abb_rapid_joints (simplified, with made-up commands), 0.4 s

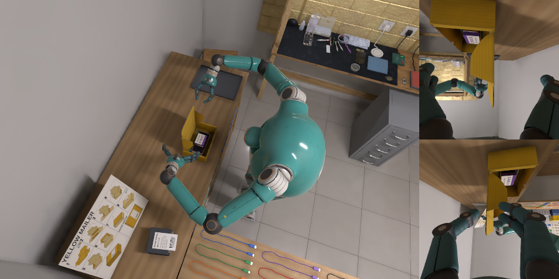R joints 50 62 -26 94 111 -73 -144, 502 -184 218, 12 76 -64, -99 11 -6, 34, tips 0 -26 145, 12 25 146, -12 25 147. L joints 48 57 -32 89 120 -64 -156, 502 140 175, 7 -88 -48, 100 7 1, 126, tips 0 95 131, 12 -94 133, -12 -94 133. Torso joints 481. Base. Camera 199 719 1510, 12 -46 -88, -95 -32 4
T_ROB_R: MoveAbsJ [50.2,61.8,-25.5,94.2,110.6,-72.5,-144.1], v10, fine, tool0;
T_ROB_R: g_MoveTo 33.9;
T_ROB_R: Set_thumb [0.0,-26.2,145.4];
T_ROB_R: Set_index [11.5,24.7,146.4];
T_ROB_R: Set_middle [-11.5,25.0,146.7];
T_ROB_L: MoveAbsJ [47.8,56.9,-32.4,89.3,120.3,-64.0,-155.6], v10, fine, tool0;
T_ROB_L: g_MoveTo 126.1;
T_ROB_L: Set_thumb [0.0,95.1,131.4];
T_ROB_L: Set_index [11.5,-94.3,133.4];
T_ROB_L: Set_middle [-11.5,-94.3,133.4];
Set_torso [481.4];
Set_base [0.0,0.0,0.0];

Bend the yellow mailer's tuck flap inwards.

T_ROB_R: MoveAbsJ [73.0,60.6,-35.9,94.8,102.9,-85.8,-127.4], v300, fine, tool0;
T_ROB_R: g_MoveTo 33.6;
T_ROB_R: Set_thumb [0.0,-25.9,145.3];
T_ROB_R: Set_index [11.5,24.5,146.4];
T_ROB_R: Set_middle [-11.5,25.5,146.6];
T_ROB_L: MoveAbsJ [46.7,59.0,-30.3,87.1,122.2,-67.9,-158.6], v80, fine, tool0;
T_ROB_L: Set_thumb [0.0,95.2,131.3];
T_ROB_L: Set_index [11.5,-94.5,133.2];
T_ROB_L: Set_middle [-11.5,-94.8,133.5];
Set_base [-0.2,0.1,0.0];
